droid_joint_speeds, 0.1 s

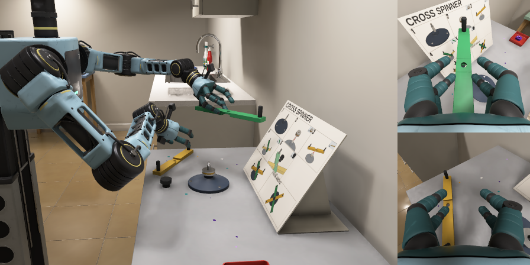R joints 39 15 -74 108 11 -55 127, 437 155 120, 54 63 -56, 76 -64 0, 57, tips 19 -37 131, 19 37 131, -19 38 131, -19 -38 131. L joints 72 57 -75 109 77 -34 93, 578 93 253, 57 -64 -52, -75 -66 0, 46, tips 19 31 131, 19 -31 131, -19 -23 131, -19 23 131. Torso joints 718. Base. Camera 321 -1037 502, 15 95 -29, 99 -15 1

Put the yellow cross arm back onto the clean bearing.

[-0.17, -0.15, -0.18, -0.46, -0.15, 0.61, -0.04, 0.49, 0.000, 0.000, 0.000, 0.000, 0.000, 0.000, 0.000, 0.000, 0.000, 0.000, 0.000, 0.000, 0.00, 0.00, 0.00, 0.00, 0.00, 0.00, 0.00, 0.59, 0.000, 0.000, 0.000, 0.000, 0.000, 0.000, 0.000, 0.000, 0.000, 0.000, 0.000, 0.000, 0.001, 0.000, 0.000, 0.00]
